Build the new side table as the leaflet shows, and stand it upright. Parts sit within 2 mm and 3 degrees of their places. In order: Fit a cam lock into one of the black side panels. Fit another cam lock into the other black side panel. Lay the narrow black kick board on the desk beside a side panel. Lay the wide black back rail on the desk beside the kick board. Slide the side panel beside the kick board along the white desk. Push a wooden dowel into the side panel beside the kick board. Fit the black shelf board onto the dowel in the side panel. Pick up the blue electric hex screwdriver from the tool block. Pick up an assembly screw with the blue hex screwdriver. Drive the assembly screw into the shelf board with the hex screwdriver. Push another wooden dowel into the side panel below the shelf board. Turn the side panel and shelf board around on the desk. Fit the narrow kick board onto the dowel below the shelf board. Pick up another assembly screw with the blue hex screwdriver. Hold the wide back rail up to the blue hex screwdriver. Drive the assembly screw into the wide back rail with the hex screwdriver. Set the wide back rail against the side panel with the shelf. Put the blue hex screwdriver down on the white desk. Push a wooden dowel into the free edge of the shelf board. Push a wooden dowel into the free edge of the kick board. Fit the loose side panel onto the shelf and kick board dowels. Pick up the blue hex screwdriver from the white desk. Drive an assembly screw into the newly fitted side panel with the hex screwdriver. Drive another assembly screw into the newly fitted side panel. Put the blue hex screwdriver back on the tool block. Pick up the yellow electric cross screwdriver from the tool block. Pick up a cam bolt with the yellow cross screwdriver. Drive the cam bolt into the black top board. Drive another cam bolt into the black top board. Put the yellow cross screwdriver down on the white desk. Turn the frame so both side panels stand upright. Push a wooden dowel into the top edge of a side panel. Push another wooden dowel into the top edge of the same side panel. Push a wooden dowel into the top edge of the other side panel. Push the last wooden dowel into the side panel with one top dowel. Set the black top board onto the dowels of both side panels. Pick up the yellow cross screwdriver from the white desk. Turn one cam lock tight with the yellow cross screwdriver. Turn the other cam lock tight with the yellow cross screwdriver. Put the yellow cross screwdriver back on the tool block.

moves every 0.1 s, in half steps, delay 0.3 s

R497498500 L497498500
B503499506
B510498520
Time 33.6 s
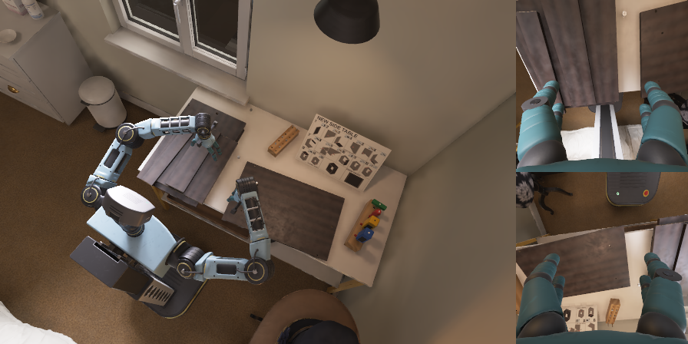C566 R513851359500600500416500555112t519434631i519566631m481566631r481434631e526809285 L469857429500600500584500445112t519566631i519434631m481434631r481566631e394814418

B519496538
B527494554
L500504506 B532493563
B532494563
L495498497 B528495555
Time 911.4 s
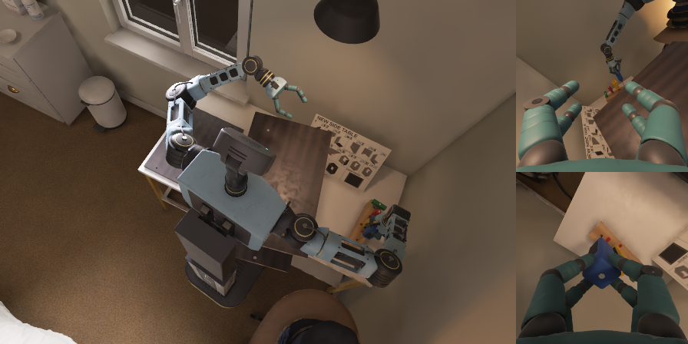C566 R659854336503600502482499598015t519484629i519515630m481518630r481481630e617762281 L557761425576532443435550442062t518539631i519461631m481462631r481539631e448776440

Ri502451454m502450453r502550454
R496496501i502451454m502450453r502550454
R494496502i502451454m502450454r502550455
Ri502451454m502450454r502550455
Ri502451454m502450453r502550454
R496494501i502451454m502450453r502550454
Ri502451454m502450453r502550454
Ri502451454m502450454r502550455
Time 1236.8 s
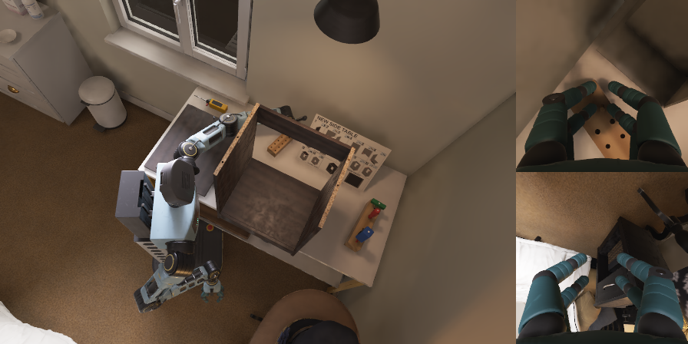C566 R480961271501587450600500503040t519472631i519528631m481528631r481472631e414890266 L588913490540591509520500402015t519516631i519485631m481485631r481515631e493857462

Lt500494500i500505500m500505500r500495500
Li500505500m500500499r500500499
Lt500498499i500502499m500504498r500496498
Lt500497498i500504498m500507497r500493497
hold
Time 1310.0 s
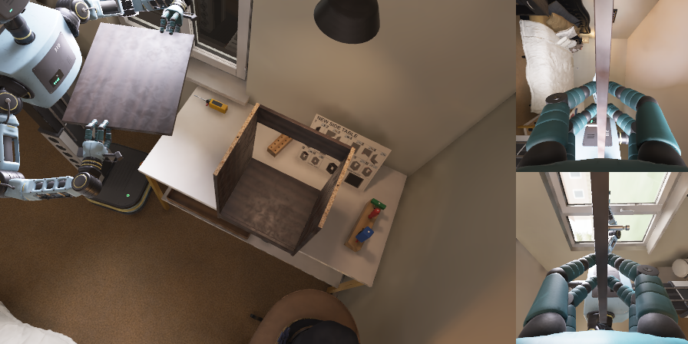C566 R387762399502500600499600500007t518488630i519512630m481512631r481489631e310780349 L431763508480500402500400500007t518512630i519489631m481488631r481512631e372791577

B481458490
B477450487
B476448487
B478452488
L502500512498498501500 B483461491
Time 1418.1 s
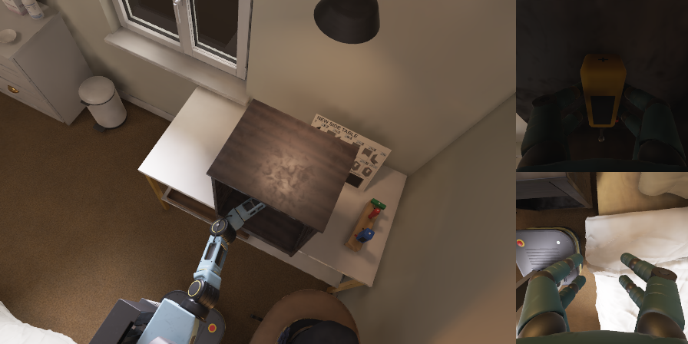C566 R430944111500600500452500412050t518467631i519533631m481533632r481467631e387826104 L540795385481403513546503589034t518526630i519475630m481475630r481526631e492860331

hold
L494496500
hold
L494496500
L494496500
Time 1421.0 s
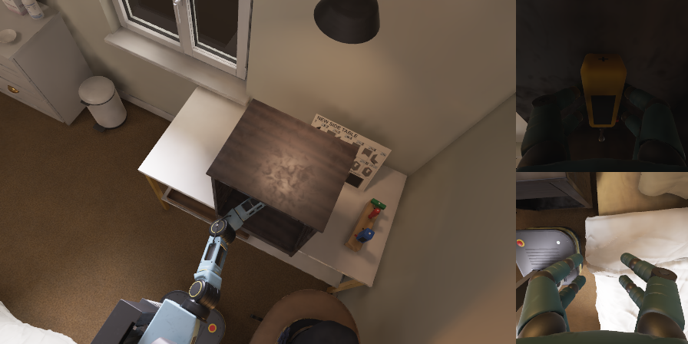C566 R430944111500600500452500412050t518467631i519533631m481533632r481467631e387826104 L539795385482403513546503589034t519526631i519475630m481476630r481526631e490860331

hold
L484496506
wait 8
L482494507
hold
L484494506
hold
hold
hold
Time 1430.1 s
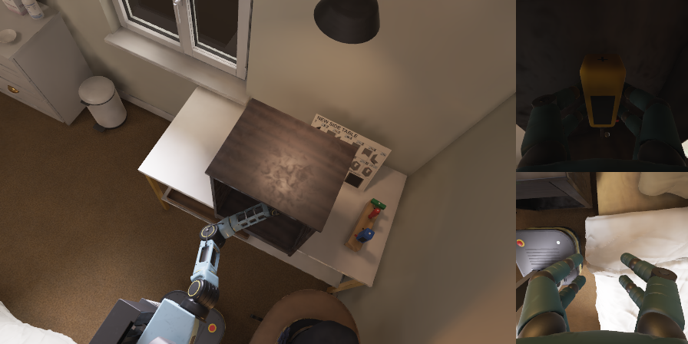C566 R430944111500600500452500412050t518467631i519533631m481533632r481467631e387826104 L543800377493407535543528586034t519526630i519475630m481476630r481526631e481872327

hold
R499496498
R499490498e500490500 Le500492500
R499484498e500484500 Le499486498
R499478498e500478500 Le497480497
R499474498e500474500 Le496478495
R499468498e500468500 L499498498e496474495
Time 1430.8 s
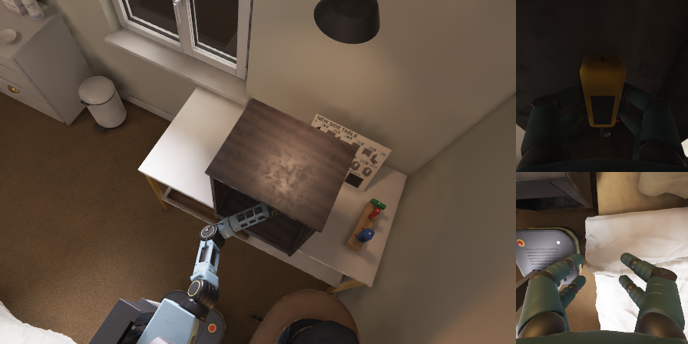C566 R430944111500600500452500412050t518467631i519533631m481533632r481467631e387826104 L543800377493407535543529586034t519526630i519475630m481476630r481526631e480872327

R500462500e500462500 Le496470495
R500458500e500456500 Le496466495
R499452498e500452500 Le496462495
R497450500e500448500 Le496460493
R497446500e500446500 Le496456493
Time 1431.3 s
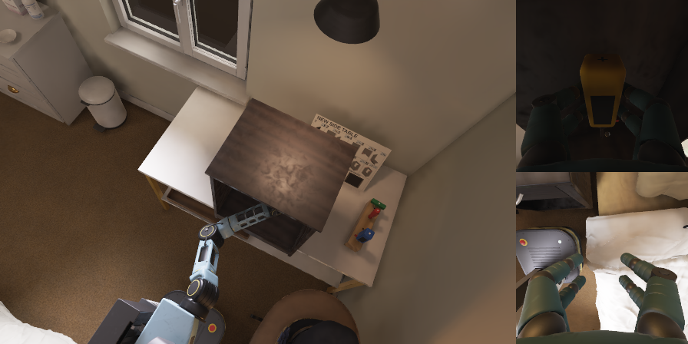C566 R430938111500600500452500412050t518467631i519533631m481533632r481467631e387820104 L543800377493407535543529586034t519525630i519475630m481476630r481526631e479867326

R499444498e500444500 Le499456493
R499442498e500442500 Le499456493
R499442498e500442500 Le502456493
R499442498e500442500 Le502456493
R499442498e500442500 Le504456492
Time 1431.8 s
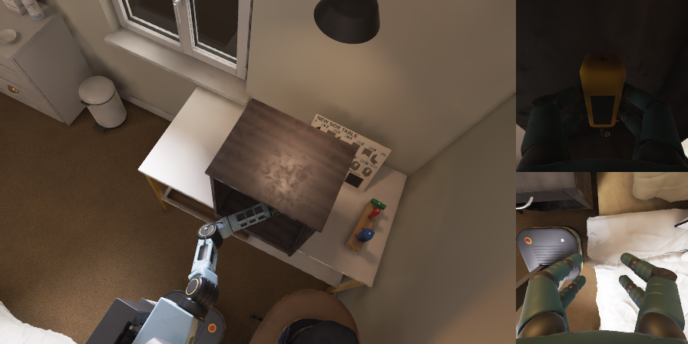C566 R430927111500600500452500412050t518467631i519533631m481533632r481467631e387809104 L543800377493407535543529586034t519525630i519475630m481476630r481526631e478859325

R499444498e500444500 Le504454492
R500446500e500446500 Le506454492
R500450500e502448499 Le506454492
R499452498e502452499 Le509456492
R499456498e502454499 Le508460494
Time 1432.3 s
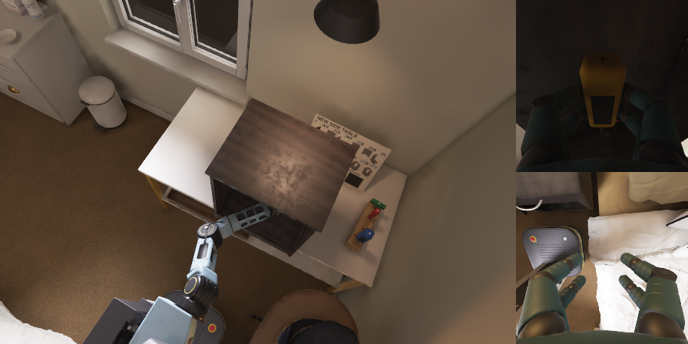C566 R430915111500600500452500412050t518467631i519533631m481533632r481467631e387797105 L543800377493407535543529586034t519525630i519475630m481476630r481526631e479851323

R499460498e500460500 Le508466494
R499466498e500466500 Le506472495
R499472498e500470500 Le506476495
R497476500 L496494498
R497482500e500482500 Le503486497
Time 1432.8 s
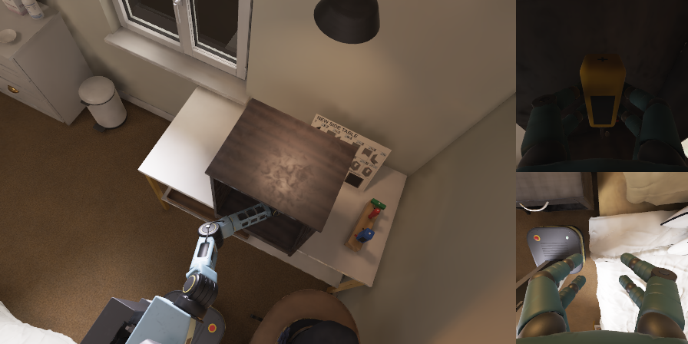C566 R430906111500600500452500412050t518467631i519533631m481533632r481467631e387788104 L543800377493407535543528586034t519525630i519475630m481475630r481526631e480842322

hold
L499494498
hold
hold
hold
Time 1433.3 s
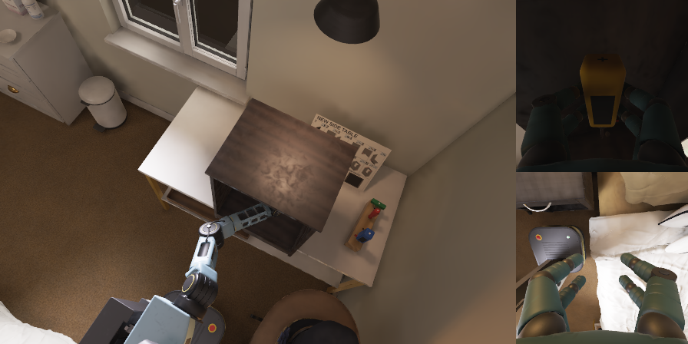C566 R430901111500600500452500412050t518467631i519533631m481533632r481467631e387783104 L543800377493407535543528586034t519525630i519475630m481475630r481526631e481838321

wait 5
R506484482495494497500t500504500i500496500m500496500r500504500
R514466464489490493500t500511498i500484497m500483496r500516496
R525442440483482489500t500503500i500497500m500496500r500503500
R534426425478478487500t500514497i500480494m500480494r500520494
R539414413474474485500t500497501i500505501m500505501r500495501
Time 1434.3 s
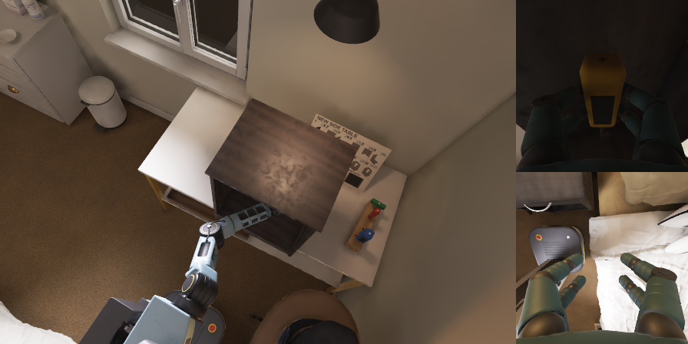C566 R430900111500600500452500412049t518468631i519533631m481533632r481468631e387782104 L543800377493407535543529586034t519525630i519475630m481475630r481526631e481838321

R539408407473472483500
R540406404472470482500
R540406401470470480500i500505501
R541406400470470480500
R541406400469470482500
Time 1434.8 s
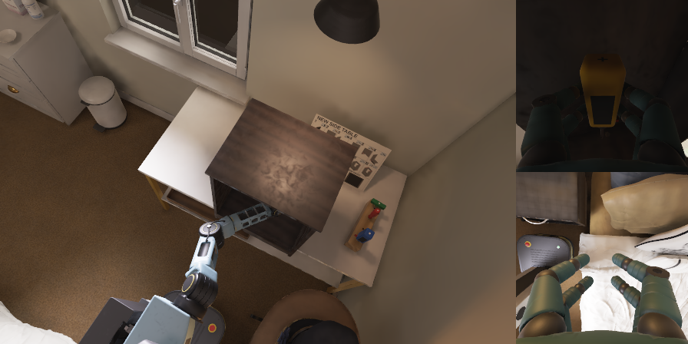C566 R437886096510598486466490407034t518474631i519524630m481524630r481476630e385771109 L543800377493407535543529586034t519525630i519475630m481475630r481526631e481838321

R541406400469470482500
R540406401469472482500
R540406401470472480500
R541404400470470480500
R541404400470470480500
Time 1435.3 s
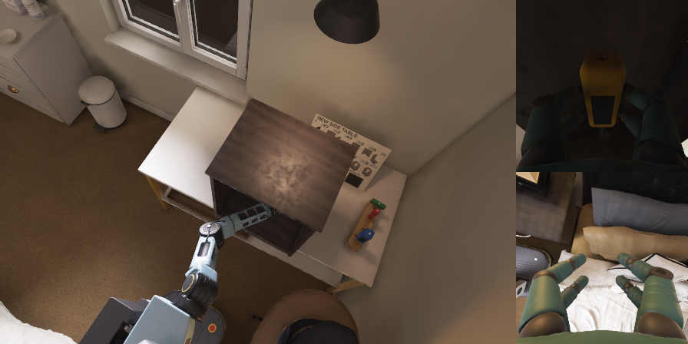C566 R446866076528591470484474405042t518471631i519529631m481528631r481472631e385760116 L543800377493407535543529586034t519525630i519475630m481475630r481526631e481838321

R541404400469470482500
R541404408468470480500
R542404423468468480500
R545406451472466479500
R548410483479462478500
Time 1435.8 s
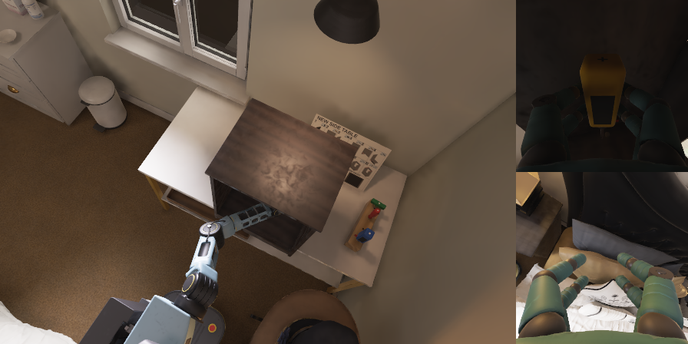C566 R456846055546580460498456410042t518471631i519529631m481529631r481471631e382760118 L543800377493407535543529586034t519525630i519475630m481475630r481526631e481838321

R552414522486460478500
R553418554492458478500
R554422580496456477500
R556424594498454478500
R555426603499454477500 Lt500460478i499553459m499552459r499446458
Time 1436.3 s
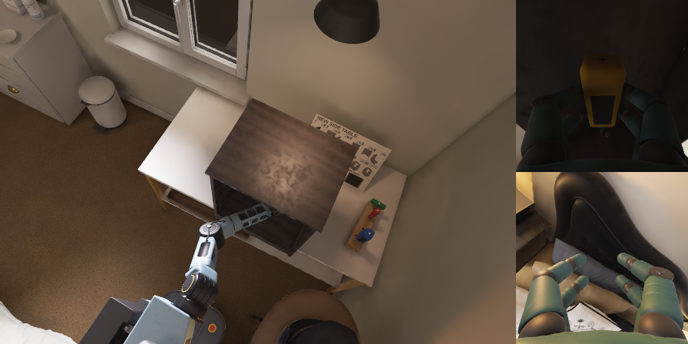C566 R464829046564566460510442420042t518471631i519529631m481529631r481471631e374774117 L543800376493407535543528586034t519525630i519475630m481475630r481526631e481838321

R556426604498454478500
R557428606499454477500
R557428606499454477500
R557428606499454477500
R556426604499454477500
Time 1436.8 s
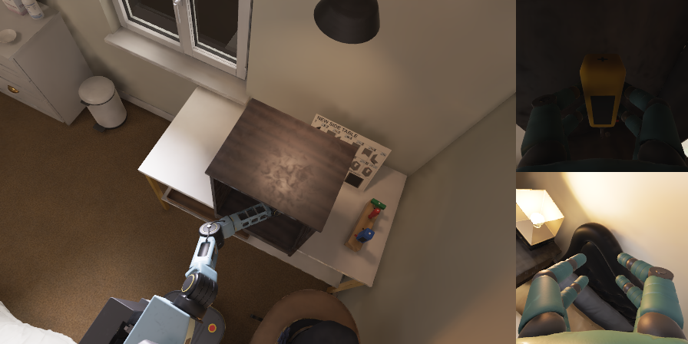C566 R477811066584552483526436428042t518471631i519529631m481529631r481471631e369782119 L543800377493407535543529586034t519525630i519475630m481476630r481526631e481838321

R557428606499454477500
R557426606499454477500
R557428606499454477500
R557428606499454480500
R556426604499454480500
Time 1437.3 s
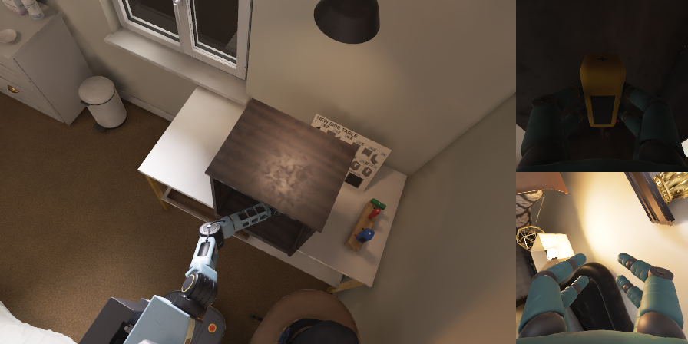C566 R490795088592539511537430439042t518471631i519529631m481529631r481471631e372788115 L543800377493407535543529586034t519525630i519475630m481476630r481526631e481838321

R556426604499454480500
R558426603499454477500
R559426605499454477500
R559424605499456477500
R556426604499456477500
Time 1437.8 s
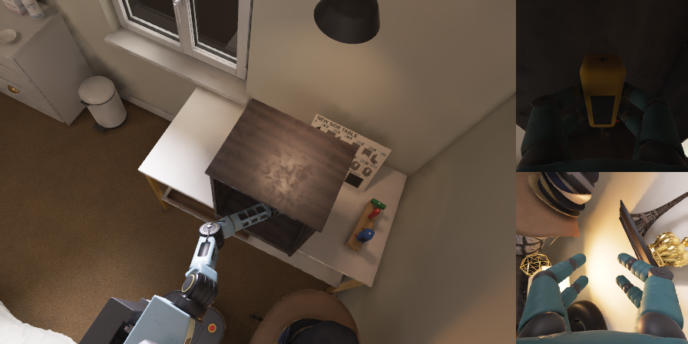C566 R502780110588526539544423453042t518471631i519529631m481529631r481471631e383792105 L543800377493407535543529586034t519525630i519475630m481476630r481526631e481838321

R557430606499456477500
R559436607499458477500
R562446608498466478500e626498488
R563458609493478480500e614484499
R563472612489494483500
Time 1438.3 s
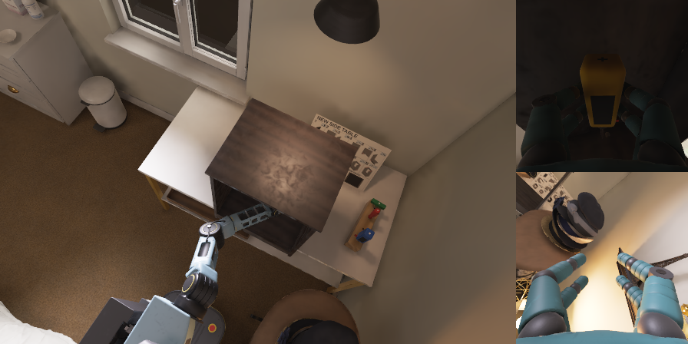C566 R514765132574515566544416468042t518471631i519529631m481529631r481471631e406794096 L543800377493407535543529586034t519525630i519475630m481476630r481526631e481838321

R561484613486506486500
R561494613483514489500
R561502610481518487500
R563506612481518487500e563436525
R563508612481518487500e561418535
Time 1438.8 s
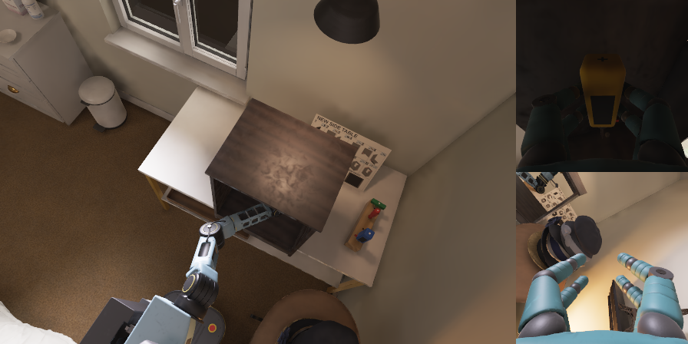C566 R528756156565511575538410480042t518471631i519529631m481529631r481471631e429790095 L544800377493407535543529586034t519525630i519475630m481476630r481526631e481838321

R563508612483518489500
R561508610483518489500
R563508609483518489500
R563508609481518487500
R563508609481520487500
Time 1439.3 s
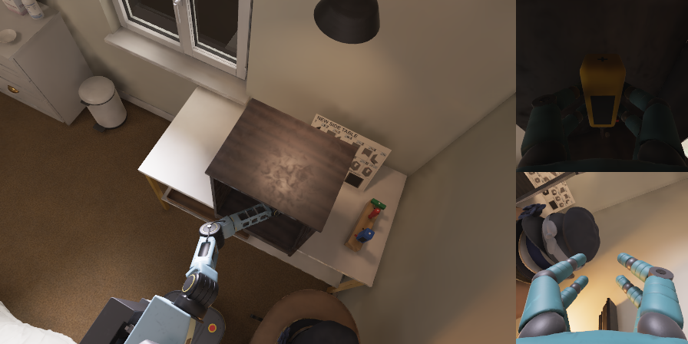C566 R542757179574514566529405489042t518471631i519529631m481529631r481471631e443777101 L543800377493407535543529586034t519525630i519475630m481476630r481526631e481838321

R563508609481520487500
R562506605483520489500
R558504600485518489500e582486601
R549504587487514490500
R538502567489512491500
